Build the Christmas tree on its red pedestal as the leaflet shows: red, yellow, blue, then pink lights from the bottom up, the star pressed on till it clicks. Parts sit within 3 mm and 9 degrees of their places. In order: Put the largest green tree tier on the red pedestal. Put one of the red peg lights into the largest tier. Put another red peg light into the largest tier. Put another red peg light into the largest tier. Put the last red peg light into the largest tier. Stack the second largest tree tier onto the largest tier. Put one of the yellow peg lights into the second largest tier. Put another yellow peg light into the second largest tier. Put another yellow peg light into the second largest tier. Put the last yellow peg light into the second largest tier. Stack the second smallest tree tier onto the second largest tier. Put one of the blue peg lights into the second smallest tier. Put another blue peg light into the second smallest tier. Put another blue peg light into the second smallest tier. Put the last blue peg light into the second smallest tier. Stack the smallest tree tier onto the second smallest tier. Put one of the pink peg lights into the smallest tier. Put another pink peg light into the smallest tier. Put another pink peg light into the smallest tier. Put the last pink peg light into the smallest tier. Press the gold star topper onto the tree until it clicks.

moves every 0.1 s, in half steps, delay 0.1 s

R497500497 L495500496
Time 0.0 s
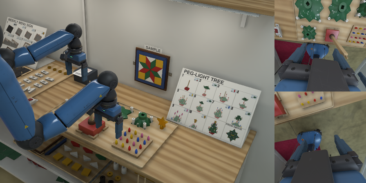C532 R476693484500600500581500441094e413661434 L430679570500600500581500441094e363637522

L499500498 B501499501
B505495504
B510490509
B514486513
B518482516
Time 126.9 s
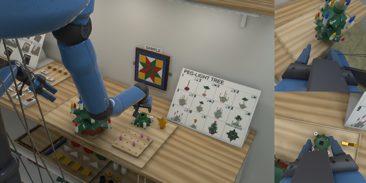C532 R514727575510583555598500482062e468658476 L403702561571570511515500401062e351662475

R499522496
R501528498
R500530500
R500526500
R500518500
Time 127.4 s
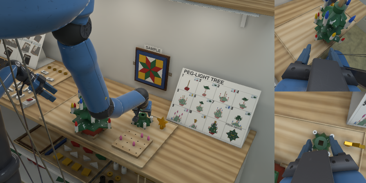C532 R514735574509583556599500483062e470658478 L403702561571569511515500401062e351662475

hold
hold
R499500498500500500460
R499500498500500500460
R500500500500500500460
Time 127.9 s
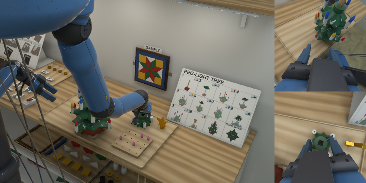C532 R514736574510583556599500483056e470658478 L403702561571569511515500401062e351662475

R502500501499500502460
R500500500499500502460
R500500500500500500490
R500498500500500500490
R500486500500500500490
R500470500
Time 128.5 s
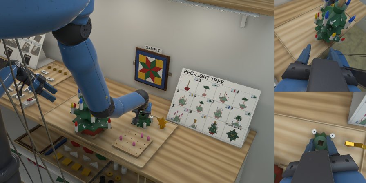C532 R514736574509583555599500483042e470658478 L403702561571569511515500401062e351662475

R496448501
R491428502
R479414500
R468408501
R458408502
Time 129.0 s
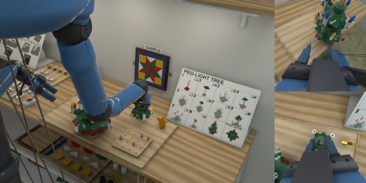C532 R511717574509583555599500483042e465660472 L403702561571569511515500401062e351662475

R451408503
R448410500
R446412499
R441416495
R440416493
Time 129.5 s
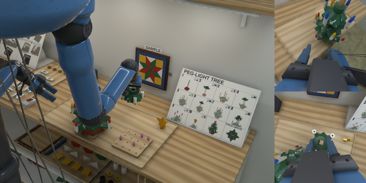C532 R497692574510583555599500483042e461661469 L403702561571569511515500401062e351662475

R436418492
R432420489
R429424486
R426428483
R423434478
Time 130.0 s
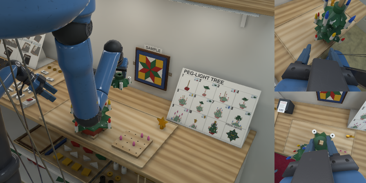C532 R479670570510583555599500483042e457661470 L403702561571569511515500401062e351662475

R420440473
R414452467
R411468462
R422490461
R437508465
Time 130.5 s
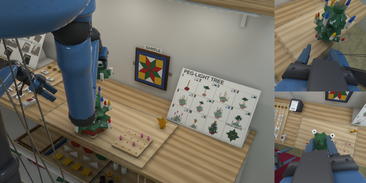C532 R456658561510583556599500483042e452662467 L403702561571569511515500401062e351662475

R461514476
R484514489
R497510497
hold
hold
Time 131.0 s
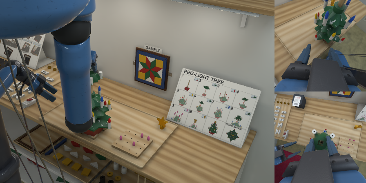C532 R449661556509583555599500483042e452663462 L403702561571570511515500401062e351662475

hold
R498508501
R496520501
R498526499
R500528500
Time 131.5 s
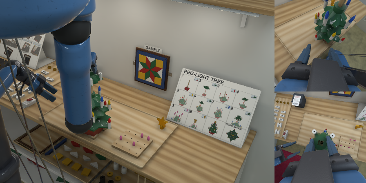C532 R448664557509583555599500483042e452663460 L403702561571569511515500401062e351662475

R501534498
R501538498
R500546500
R498550499
R500538500
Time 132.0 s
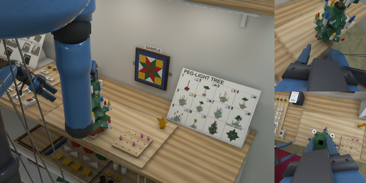C532 R448675557509583555599500483042e453663453 L403702561571569511515500401062e351662475

R500522500
R500510500
hold
hold
R500500500500500500520
hold
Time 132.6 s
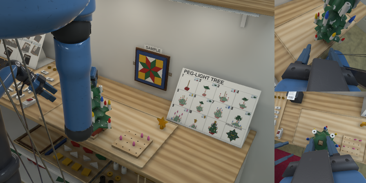C532 R448680556509583555599500483042e453663452 L403702561571569511515500401062e351662475

hold
hold
hold
hold
R499498496
R498492485
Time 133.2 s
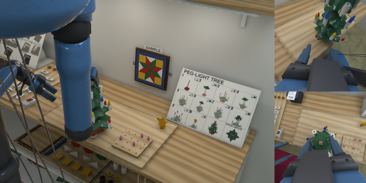C532 R448680557509583555599500483062e453663451 L403702561571569511515500401062e351662475

R494486471
R490480455
R489476445
R501480454500498500500
R520490473502494501500
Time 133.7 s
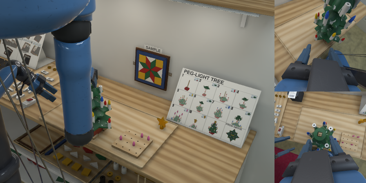C532 R446675546509583556599500484062e455663443 L403702561571569511515500401062e351662475

R551502490502490499500
R579512502502488499500
R593518504502486501500
R598522501502486499500
R599526497502486499500
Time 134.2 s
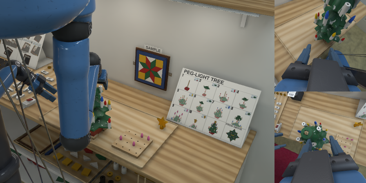C532 R465677544502581558600501495062e451662438 L403702561571569511515500401062e351662475

R596530492502486499463
R593536489504486499500
R589544488502484499500
R585554487502484499500
R579562486502484499500
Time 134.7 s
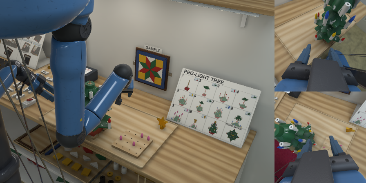C532 R491688542494580560599500510054e449663446 L403702561571569511515500401062e351662475

R571572483502484499500
R563576483502484501500
R556580485500482500500
R552584486501482498500
R545590488502482499500
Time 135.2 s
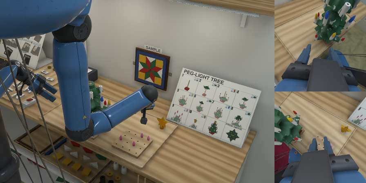C532 R509709538483578560596501527025e457663454 L403702561571569511515500401062e351662475

R541592489502482501500
R538590490500480500500
R533586493501480498500
R518574495501486498500
R505558497500492500500
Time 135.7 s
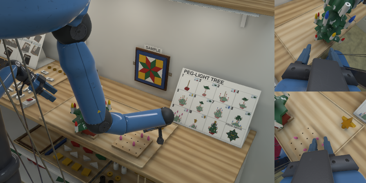C532 R520734535472576558590500544025e473660463 L403702561571570511515500401062e351662475

R501538498
R499522498
R499510498498500499500
R500502500
hold
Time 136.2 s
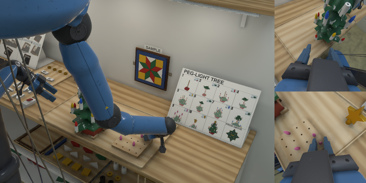C532 R520742535470576557589500546025e477659465 L403702561571569511515500401062e351662475

hold
R500500500500500500475
hold
hold
hold
hold
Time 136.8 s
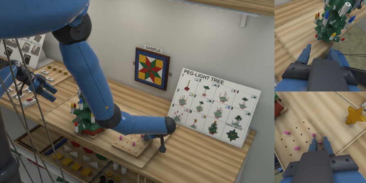C532 R520742535470577557589500546017e477659465 L403702561571569511515500401062e351662475

hold
R500496500
R500486500
R498472499
R496450501501496498500
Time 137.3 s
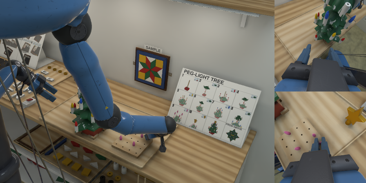C532 R520740535470577557589500546012e475660464 L403702561571570511515500401062e351662475

R489430501500492500500
R479416507500490500500
R465410513502490501500
R451412517501490502500
R444416519499490502500
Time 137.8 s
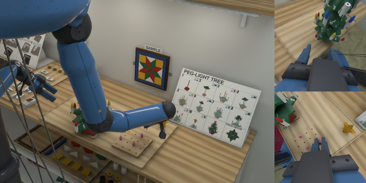C532 R514718537467577555585499553012e467662461 L403702561571569511515500401062e351662475

R439420522499490502500
R436422525501490502500
R431426528501490502500
R429430529501490502500
R427434529502490501500
